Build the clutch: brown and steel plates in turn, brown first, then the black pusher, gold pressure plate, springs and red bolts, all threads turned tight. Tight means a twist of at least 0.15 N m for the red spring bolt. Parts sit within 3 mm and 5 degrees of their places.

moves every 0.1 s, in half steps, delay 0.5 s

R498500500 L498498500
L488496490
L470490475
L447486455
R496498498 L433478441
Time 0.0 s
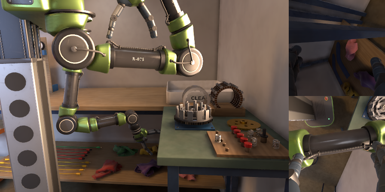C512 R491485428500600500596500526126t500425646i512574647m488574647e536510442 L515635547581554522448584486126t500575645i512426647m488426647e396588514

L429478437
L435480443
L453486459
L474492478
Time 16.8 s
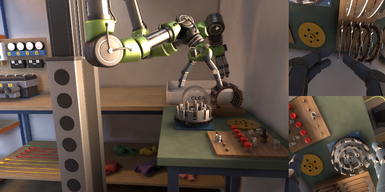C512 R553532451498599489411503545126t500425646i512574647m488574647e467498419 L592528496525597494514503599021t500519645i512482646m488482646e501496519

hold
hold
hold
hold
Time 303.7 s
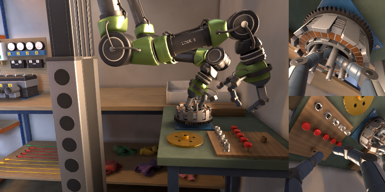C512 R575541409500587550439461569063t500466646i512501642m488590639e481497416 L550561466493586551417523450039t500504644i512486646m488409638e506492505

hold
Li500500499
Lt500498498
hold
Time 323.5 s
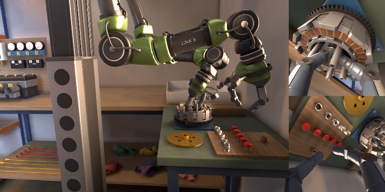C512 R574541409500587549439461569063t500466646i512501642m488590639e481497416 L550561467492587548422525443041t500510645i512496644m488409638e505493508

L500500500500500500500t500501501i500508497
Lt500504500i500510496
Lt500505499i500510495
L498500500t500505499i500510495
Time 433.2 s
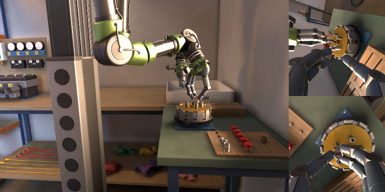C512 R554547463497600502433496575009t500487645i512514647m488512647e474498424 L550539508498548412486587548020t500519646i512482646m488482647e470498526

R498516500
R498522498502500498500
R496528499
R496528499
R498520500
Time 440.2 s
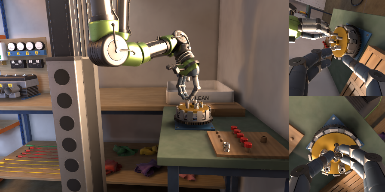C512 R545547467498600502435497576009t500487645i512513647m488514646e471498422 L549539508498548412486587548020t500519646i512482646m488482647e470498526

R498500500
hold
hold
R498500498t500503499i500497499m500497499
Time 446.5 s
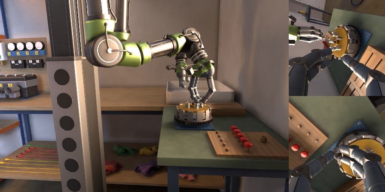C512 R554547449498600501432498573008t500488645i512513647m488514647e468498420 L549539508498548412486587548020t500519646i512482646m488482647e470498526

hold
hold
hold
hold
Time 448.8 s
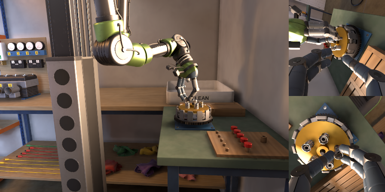C512 R546551477498600503432497573008t500488645i512513647m488514647e474498427 L549539508498548412486587548020t500519646i512482646m488482647e470498526

R498500498t500507498i500494498m500494498
Rt500502499i500498499m500498499
R498496498t500499500i500501500m500501500
R498488498t500498500i500502500m500502500
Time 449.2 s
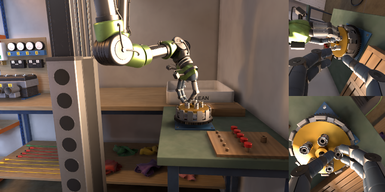C512 R546553477498600503432497573008t500487646i512512647m488513647e474498427 L549539508498548412486587548020t500519646i512482646m488482647e470498526

R498474498t500497500i500503500m500503500
R501464494t500496500i500504500m500504500
R519466473t500489500i500511500m500511500
R539478446498500502500m500509500
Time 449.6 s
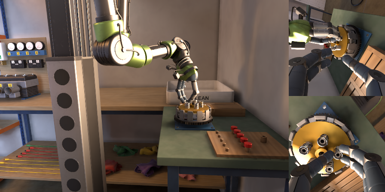C512 R546553477498600503432497573010t500486646i512513647m488514647e474498427 L549539508498548412486587548020t500519646i512482646m488482647e470498526

R558488422
R569492410t500498500
R574502406498502498500
R574512406
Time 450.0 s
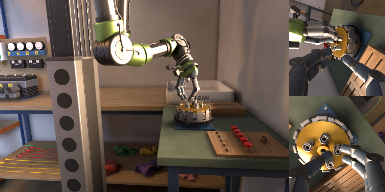C512 R546549476498600503432497573018t500482646i512516647m488517647e474498426 L549539508498548412486587548020t500519646i512482646m488482647e470498526

R571530410498502496500
R569544412498502496500
R566558417498502496500
R564564421498502496500
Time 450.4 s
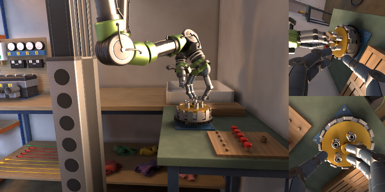C512 R557547463497600502432496573034t500474646i512525647m488525647e476498426 L550539508498548412486587548020t500519646i512482646m488482647e470498526

R559564428498502496500
R550558437498502496500
R533538459
hold
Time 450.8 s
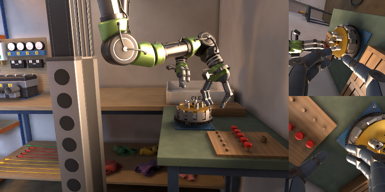C512 R570552447498600502433497574034t500474646i512525647m488525647e479497425 L549539508498548412486587548020t500519646i512482646m488482647e470498526

hold
hold
hold
hold
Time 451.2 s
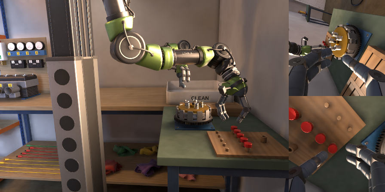C512 R580563435499600500434499575034t500474646i512525647m488525647e486496425 L550539508498548412486587548020t500519646i512482646m488482647e470498526

hold
R500512500t500507500i500494500m500494500
R500524500
R498530500t500507500m500494500
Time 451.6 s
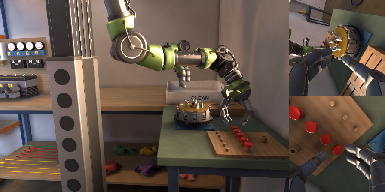C512 R581564434500600500434500575034t500474646i512525647m488525647e487496425 L549539508498548412486587548020t500519646i512482646m488482647e470498525

R498526500t500507500i500494500m500494500
R498516500t500507500i500494500m500494500
Rt500507500i500494500m500494500
R498502498t500502499i500494499m500497499
Rt500506497i500496498m500496498
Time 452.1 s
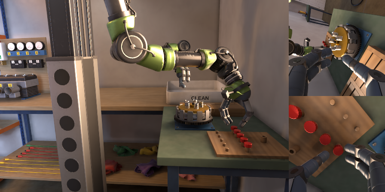C512 R582566434500600500434500575026t500478646i512522647m488522647e488496425 L549539508498548412486587548020t500519646i512482646m488482647e470498526

Rt500511495i500493497m500492497
R498496500t500515493i500491496m500490496
R498474500t500514494
R496448502i500490496m500489496
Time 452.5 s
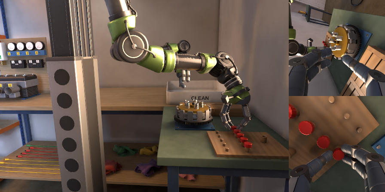C512 R582570434500600500434500575014t500485647i512516647m488516647e489496425 L549539508498548412486587548020t500519646i512482646m488482647e470498526

R484426514t500512495
R468416530
R452408547502500502500
R443404558502500504500
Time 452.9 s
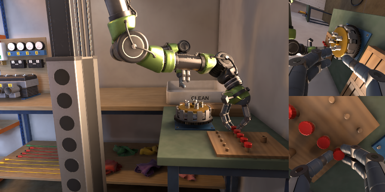C512 R582570434500600500434500575012t500486645i512515647m488516647e488496425 L549539508498548412486587548020t500519646i512482646m488482647e470498526

R434406565
R429418572502498504500
R422446579504498503500
R418476583
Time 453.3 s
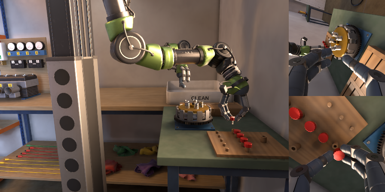C512 R579559436500600500434500575011t500487645i512515646m488516647e485497425 L550539508498548412486587548020t500519646i512482646m488482647e470498526

R423516577502500504500
R438542563502500504500
R461542539
R480524519
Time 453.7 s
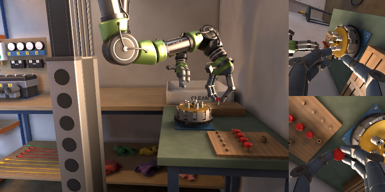C512 R569543447499600501434498575011t500487645i512515646m488516647e479497425 L549539508498548412486587548020t500519646i512482646m488482647e470498526

hold
hold
hold
hold
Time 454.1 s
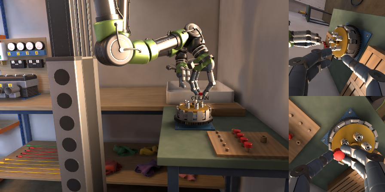C512 R556543460497600503433496574011t500487645i512515646m488516647e475498424 L549539508498548412486587548020t500519646i512482646m488482647e470498526

R500502498502500498500
R500504498
R500508498
R500512498500500498500
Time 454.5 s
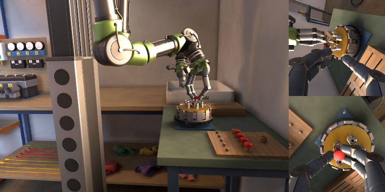C512 R554546463496600503433495574011t500487645i512515646m488516647e474498424 L550539508498548412486587548020t500519646i512482646m488482647e470498526

R498514498
R498514498
R498512500
R498510500
hold
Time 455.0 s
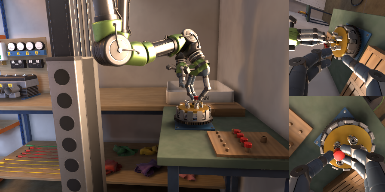C512 R554547463497600504433495574011t500487645i512515646m488516647e474498424 L549539508498548412486587548020t500519646i512482646m488482647e470498526

R498498498
hold
hold
hold
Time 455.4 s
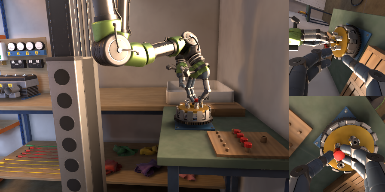C512 R554550463498600504433496574011t500487645i512515646m488516647e473498424 L549539508498548412486587548020t500519646i512482646m488482647e470498526

hold
hold
R487498522496500497500t500510497i500491497m500490496
R474496536491500495500t500504499i500496499m500496499
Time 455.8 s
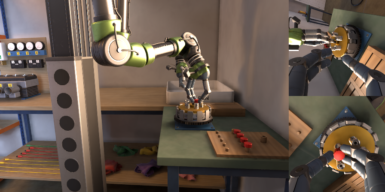C512 R554550463498600504433496574011t500487645i512515646m488516647e473498424 L549539508498548412486587548020t500519646i512482646m488482647e470498526

R464496521t500501499i500501500m500501500
R464498491t500504498i500506501m500507502
R485502464t500507497i500507501m500508501
R514500456i500504500m500504500
R545498472t500502499i500502500m500502500
R554500497t500499500
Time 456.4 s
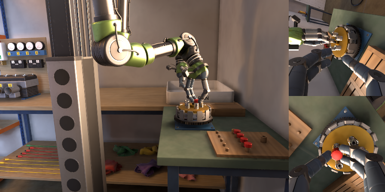C512 R553550464500600501433499575013t500481647i512512645m488511645e473498424 L550539508498548412486587548020t500519646i512482646m488482647e470498526

R542500529m500493499
R514502549m500487498
R487500554m500486497
R461500537i500492499m500494499
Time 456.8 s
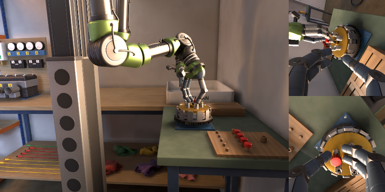C512 R551550461500600500433500574019t500482645i512517646m488518646e470498421 L549539508498548412486587548020t500519646i512482646m488482647e470498525

R448500501m500500499
R455498467i500499500m500502501
R476502443t500507498
R507500443t500511497
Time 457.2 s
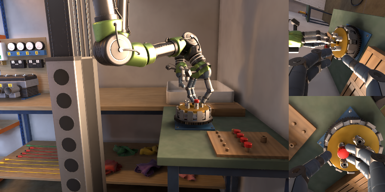C512 R556549463499600500433499574025t500481645i512525648m488522647e475498425 L549538508498548412486587548020t500519646i512482646m488482647e470498526

R540498469t500507498
R554500499t500501500
R543502533m500493498
R519502550t500498501m500486496
